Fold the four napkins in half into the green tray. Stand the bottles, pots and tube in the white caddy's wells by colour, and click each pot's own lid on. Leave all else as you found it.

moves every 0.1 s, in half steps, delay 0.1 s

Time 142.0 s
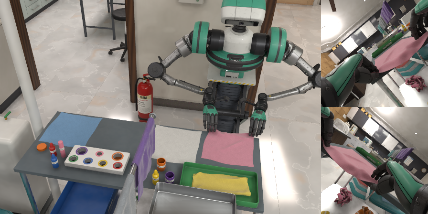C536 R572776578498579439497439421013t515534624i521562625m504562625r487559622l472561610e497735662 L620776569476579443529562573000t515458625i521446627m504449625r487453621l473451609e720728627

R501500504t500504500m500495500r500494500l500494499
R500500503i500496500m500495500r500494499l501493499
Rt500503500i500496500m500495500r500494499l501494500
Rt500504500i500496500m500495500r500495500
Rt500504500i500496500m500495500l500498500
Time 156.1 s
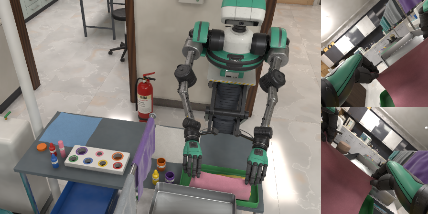C536 R537751476498582443498443418000t516541625i523551626m504549627r487547622l472549609e534711606 L587747463479582447531557576000t514457625i521448626m504449625r487453621l473451609e637704583

hold
hold
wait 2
R501502504 L500502503502500499500e528518495
R501502509 L501502509e558536491
R504504512502500499500 L506502515
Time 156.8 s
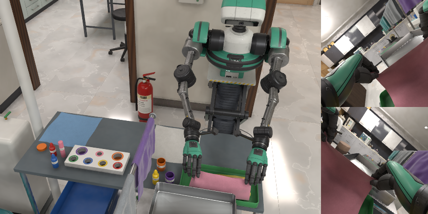C536 R537751476498582443497443418000t516541625i523551626m504549627r487547622l472549609e533712606 L587747464479582447531557576000t514457625i521448626m504449625r487453621l473451609e639705583

R505502514 L507498517501500502500
R504504517503500500500 L505502521503500500500
R503504518 L503504522
R503506518 L504506524502500499500
R504508519502500499500 L507508524503500500500
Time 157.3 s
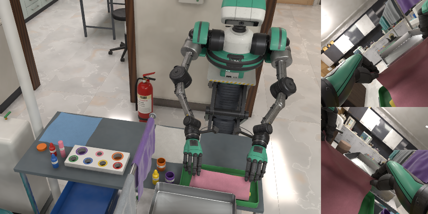C536 R538752480498583444497444417000t516541625i523551626m504549627r487547622l472549609e528715610 L588747468480583448531556577000t514457625i521448626m504449625r487453621l473451609e652714582

R507508520504500499500 L506508525504500499500
R505508521 L506508525
R505512521504500499500 L507512527503500498500
R505514521 L507516527
R504516519503500500500 L507518524504500499500
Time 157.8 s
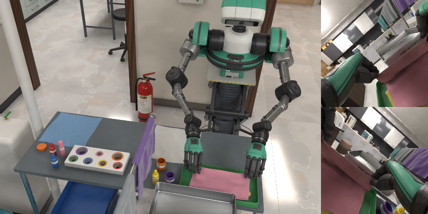C536 R539755485498585447497447415000t516542625i523551626m504549627r487547622l472549609e523719614 L589750476481585450531553579000t514457625i521448626m504449625r487453621l473451609e660720584

R505516518503500500500 L506522525
R504518517504500499500 L506520523503500498500
R503518518504498499500 L505524521503500498500
R503520515504498499500 L504522519
R503522515 L504526519504500499500
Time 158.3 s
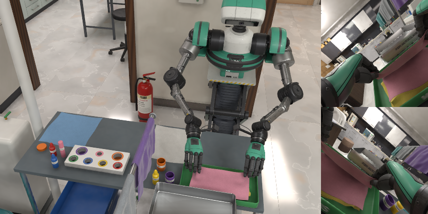C536 R540759490498586449497449414000t516542625i523551626m504549627r487547622l472549609e520723617 L591756482482586453532551580000t514457625i521448626m504449625r487453621l473451609e665725586

R504520512503500500500 L504524517
R502518510503500500500 L506526515503500498500
R501520509504500499500 L504524512503500498500
R501520509504500499500 L502524510503502498500
R500518507506500501500 L501522509504502499500
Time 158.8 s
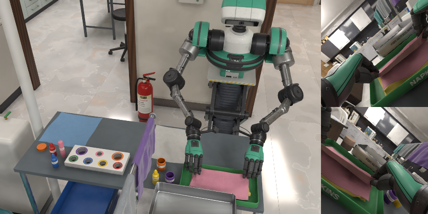C536 R541765493499588452497452412000t516542625i523551626m504549627r487547622l472549609e520725619 L592762486483588455532548582000t514457624i521448626m504449625r487453621l473451609e667729589

R502516506 L503520508504500499500e504498499
R501512504504500499500 L502518506503500498500
R501512504504500499500 L503516505505500497500
R501510504504500499500 L502514503506500498500
R501510504504500499500 L502510503504500499500
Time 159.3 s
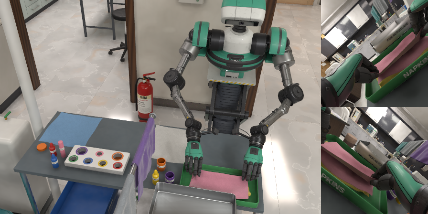C536 R541769494499590455497455411000t516542625i523551626m504549627r487547622l472549609e520725619 L592768488484590459534544583000t514457624i521448626m504449625r487453621l473451609e668729589

L501506502503500498500
hold
R500498500
L501500502
R500498500
R500496500501500502500t501514495i498493497m500496497r500503500l500502500 L502498499t502487495i499509496m501502498r500498501l499497500
R500494497t500507498i498496499m500499498l500504500 L502496499498500501500t501496498i500504498m500500499r500495500l500496500
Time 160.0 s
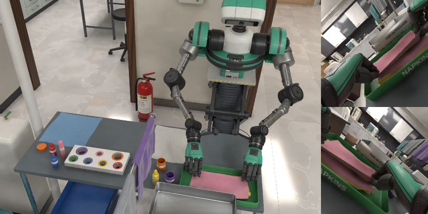C536 R542770495499590457497457410000t516542625i523551626m504549627r487547622l472549609e521725619 L592770488485591461534542584000t514457624i521448626m504449625r487453621l473451609e667729589

R502492499503500500500t499496499i499505500m500507499r500510500l499510501 L500494500501500502500t501507500i500493500m500493500r500488501l500489500
R501492502504500499500t500501499i499500499m500502499r500503500l500503500 L501494502504500499500t500504500i500499499m500498500r500494500l500495500
R501492504507500500500t500496499i499508500m500507499r500506500l500506500 L501492502506500498500t500509500i499494499m500493500r500493500l500493500
R502492506509500499500t501499500i500506499m500502500r500501500l501501499 L499492506508500497500t500504500i500498500m500498500r500498500l500497500
R503492508509500499500t501494500i500511497m500507500r500507500l500507500 L499490506509500496500t500507500i500493500m500493500r500493500l500493500
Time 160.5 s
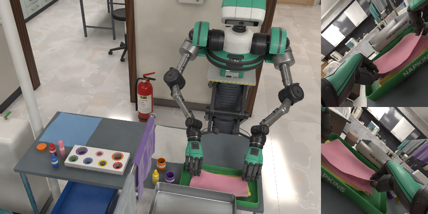C536 R542769495498592460497460408000t514539624i521553626m504554625r487554622l472556609e520724618 L593769488485592463534540585004t515463624i521444625m504444625r487443622l472442609e667728588

R503492508510500500500t501498500i500503499m500502500r500503500l500503500 L501490504509500496500t500503500i500497500m500497500r500497500l500496500
R501492509510500500500t500493500i500506501m500506500r500507500l500507500 L502490506509500496500t500507500i500493500m500493500r500493500l500492500
R503490508510500500500t500496500i500502501m500504500r500504500l500504500e494482495 L500486507508500497500t500502500i500498500m500498500r500497500l500497500
R501488509510500500500t500491500i500507500m500509500r500509500l500508500 L502484506508500497500t500506500i500494500m500494500r500493500l500494500
R502486510509500499500t500498500i500501500m500502500r500502500l500502500 L502482506509500496500t500502500i500498500m500498500r500498500l500498500
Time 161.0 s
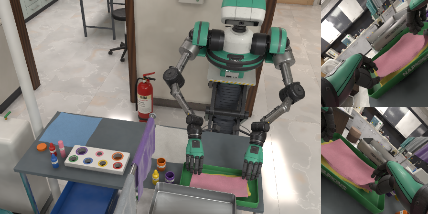C536 R542767497498595468497468405016t515532624i521563625m504562625r487562622l472564609e519721617 L593766490488595470535532588020t515471624i521436625m504435625r487435622l472433610e667725586

R504482512509500499500t500494500i500506500m500506500r500506500l500506500 L501478509508500497500t500506500i500494500m500494500r500494500l500494500
R504476512t500497500i500502500m500502500r500502500l500503500 L501470512506500498500t500502500i500498500m500498500r500498500l500498500
R504466517t500492500i500508500m500508500r500508500l500508500 L504464512502500499500t500506500i500494500m500494500r500494500l500494500
R503460522497500500500t500498500i500502500m500502500r500502500l500502500 L504460517496500501500t500503500i500498500m500498500r500498500l500498500
R505452528493500500500t500494500i500506500m500506500r500506500l500506500 L506456523492500503500t501506500i500494500m500494500r500494500l500494500
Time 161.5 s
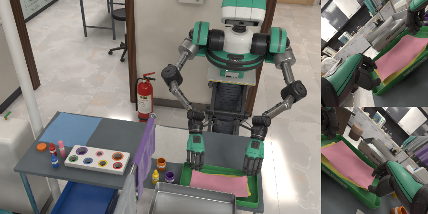C536 R543762500499597474497474404031t515524624i521570625m504570625r487570622l472572609e516718617 L594760492490596476536526590032t514476624i521430625m504429625r487429622l472427610e669722585

R507448534488500501500t500498500i500502500m500502500r500502500l500502500 L506456530489500505500t501503500i500498500m500498500r500498500l500498500
R509448545484500501500t500493500i500507500m500507500r500507500l500507500 L508456539485500506500t500506500i500495500m500495500r500495500l500495500
R512454555481500501500t500498500i500502500m500502500r500502500l500502500 L510460549483500507500t500503500i500498500m500498500r500498500l500498500e553512519
R514464561481500501500t500494500i500505500m500505500r500505500l500505500 L512468555483500507500t500505500i500495500m500495500r500495500l500495499e555514523
R512476560483500500500 L512478555485500506500
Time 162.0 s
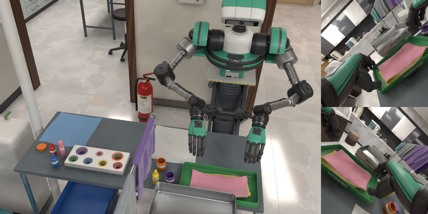C536 R545749510498593462497462407045t515517624i521577625m504577625r487578622l472580609e506719626 L595748501486592464534538586045t515483624i521423625m504423625r487422622l472420610e680724588

R509488538 L507490534491500504500
R504496512 L502496510
hold
R499502498500500500500
R500500500
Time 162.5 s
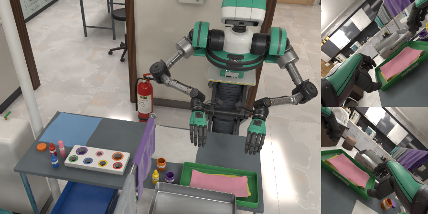C536 R547745518498589455497455411052t515513624i521580625m504580625r487581622l472583610e501721633 L597745508483589457533546583052t515487624i521420625m504420625r487419622l472417609e686727592

hold
hold
B499495500
B499486500
B498475500
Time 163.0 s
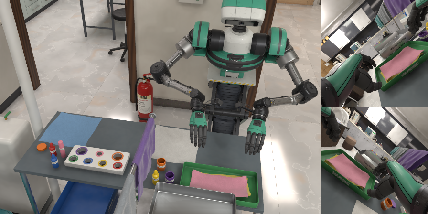C536 R546745518498589455497455411052t515513624i521580625m504580625r487581622l472583610e501721633 L597745508483589458533546583052t515487624i521420625m504420625r487419622l472417609e685727592

L491498504 B497465500
B497457500
B497451500
B496446500
B495443500
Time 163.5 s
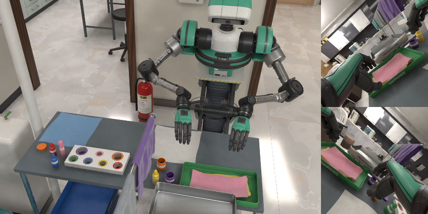C536 R530745523498589455497455411052t515513624i521580625m504580625r487581622l472583610e482721638 L580745513483589458533546583052t515487624i521420625m504420625r487419622l472417609e667727597

B495443500
B495444500
B496447500
B496452499
B497459499
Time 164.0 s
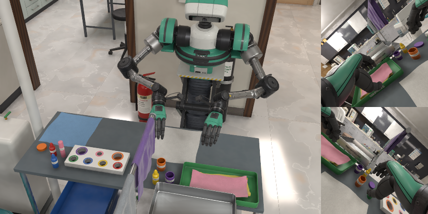C536 R499745532498589455497455411052t515513624i521580625m504580625r487581622l472583610e454721647 L549745522483589458533546583052t515487624i521420625m504420625r487419622l472417609e639727606

B498468500
B498478500
B499488500
hold
hold
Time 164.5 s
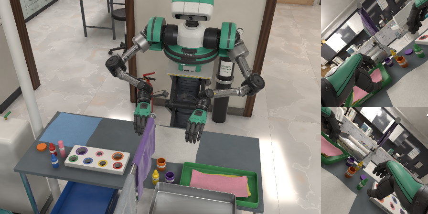C536 R484745536498589455496455411052t515513624i521580625m504580625r487581622l472583610e440721651 L534745526483589458533546583052t515487624i521420625m504420625r487419622l472417609e624727610

hold
hold
hold
hold
hold
